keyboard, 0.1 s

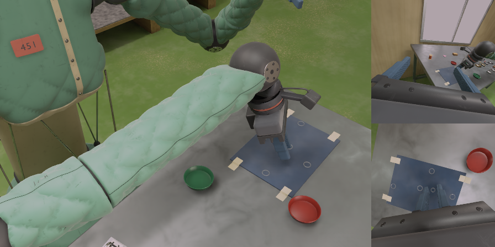R 194 646 589, 37 92 -9, -23 0 -97, 20. L 306 478 902, 33 11 -94, -94 2 -33, 110. Camera 1501, -1 70 72, 100 1 0

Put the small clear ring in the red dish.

R> d1 f2
